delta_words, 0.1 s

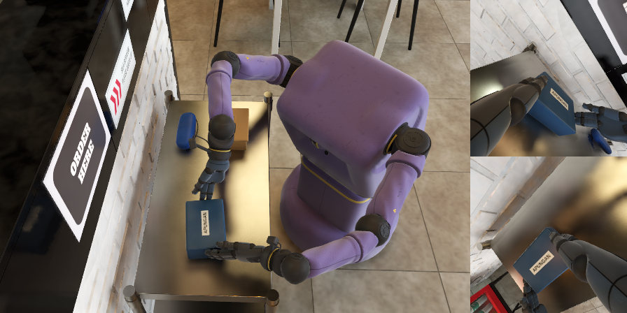R -79 977 659, 1 29 -96, -21 94 28, 32, tips 52 88 63, 26 136 76, 7 136 76. L -7 1022 590, -32 10 94, 84 -43 33, 30, tips 51 -88 63, 26 -134 79, 7 -134 79. Camera 1898, -1 77 64, 100 1 0

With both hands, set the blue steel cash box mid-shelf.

R right 1 up 2 near 8 tipnear 2 ccw 1 close 15t500500500i500491512m500491512 L left 2 up 3 away 10 tipaway 1 cw 2 close 15t500500500i500508509m500508509
